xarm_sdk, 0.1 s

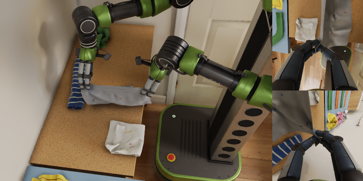R 516 150 922, 3 74 -68, 0 68 74, 0, tips 0 -3 145, 12 3 147, -12 3 148. L 292 152 922, 35 26 -90, -1 -96 -28, 0, tips 0 4 145, 12 -4 148, -12 -2 146. Base. Camera 232 682 1697, 10 -56 -82, -99 -14 -3
right.set_servo_cartesian([516.0, 150.0, 921.6, 132.6, 1.1, 178.5])
right.set_gripper_position(0)
right.move_thumb(0.0, -3.4, 145.3)
right.move_index(11.5, 2.6, 146.7)
right.move_middle(-11.5, 3.4, 147.7)
left.set_servo_cartesian([292.3, 152.2, 922.3, -163.0, -19.3, -6.2])
left.set_gripper_position(0)
left.move_thumb(0.0, 3.7, 145.3)
left.move_index(11.5, -4.2, 147.7)
left.move_middle(-11.5, -2.4, 146.3)
base.move(0.0, 0.0, 0.0)

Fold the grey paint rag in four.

right.set_servo_cartesian([515.7, 170.4, 902.9, 132.2, 0.1, 179.5])
right.move_thumb(0.0, 17.2, 133.6)
right.move_index(11.5, -14.7, 137.6)
right.move_middle(-11.5, -15.5, 137.9)
left.set_servo_cartesian([292.0, 172.9, 903.8, -161.3, -17.7, -6.2])
left.move_thumb(0.0, -18.4, 132.2)
left.move_index(11.5, 15.4, 137.4)
left.move_middle(-11.5, 14.5, 137.3)
base.move(0.0, 0.1, 0.0)
